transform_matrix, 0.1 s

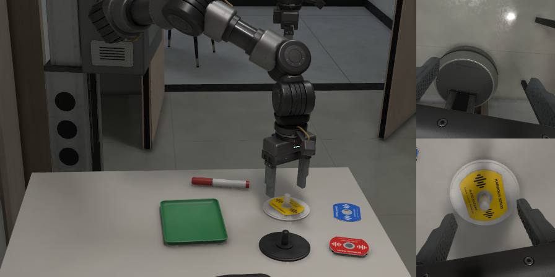R 519 -623 55, 0 0 -100, -80 -60 0, 76. L 524 -52 193, 0 0 -100, 0 -100 0, 110. Camera 444 -1975 781, -7 91 -42, 100 8 2
right matrix: 0.600 -0.800 -0.003 0.519 -0.800 -0.600 0.000 -0.623 -0.002 0.003 -1.000 0.055; gripper: 0.076
left matrix: 1.000 -0.001 0.001 0.524 -0.001 -1.000 0.000 -0.052 0.001 0.000 -1.000 0.193; gripper: 0.110

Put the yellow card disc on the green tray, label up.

right matrix: 0.601 -0.799 0.000 0.524 -0.799 -0.601 -0.001 -0.628 0.001 0.001 -1.000 0.028; gripper: 0.073
left matrix: 1.000 -0.001 0.000 0.525 -0.001 -1.000 0.000 -0.053 0.000 0.000 -1.000 0.193
